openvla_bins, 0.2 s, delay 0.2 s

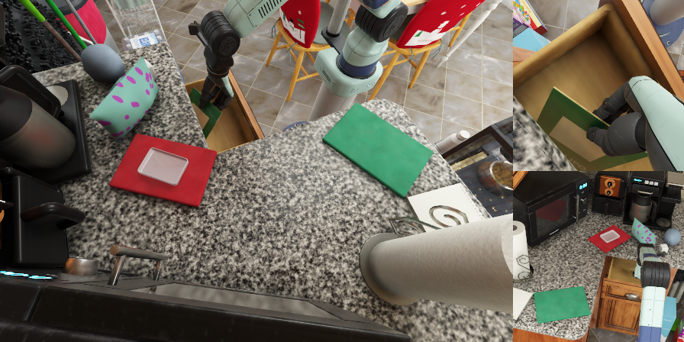R -165 -209 724, -60 66 45, 46 -18 87, 0, tips 16 40 124, 21 53 126, 4 52 124, -13 50 121, -27 49 108. Camera 1457, 3 -40 -92

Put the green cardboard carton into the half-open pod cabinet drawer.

117 138 140 116 112 135 0 128 128 128 128 128 128 128 128 128 128 128 128 128 128 128
